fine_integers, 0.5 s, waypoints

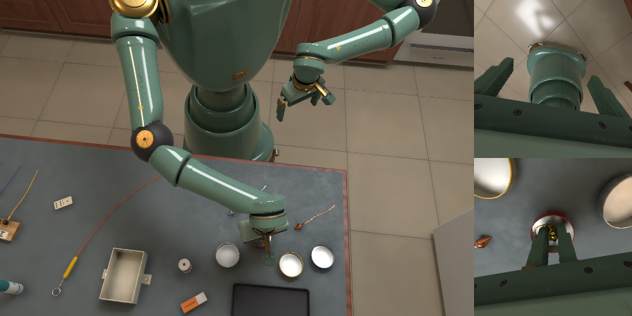R 604 -193 800, 0 0 -100, -19 -98 0, 14. L 338 90 853, 0 1 -100, -1 -100 -1, 110. Camera 771 -360 1683, -40 23 -89, 48 88 1
60398,-19265,79990,31229,-2957,-53,1425,33792,8954,85258,-31332,137,28,11000

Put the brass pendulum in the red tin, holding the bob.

60365,-19275,79586,31233,-2951,-38,0,33776,8961,85263,-31331,138,22,11000
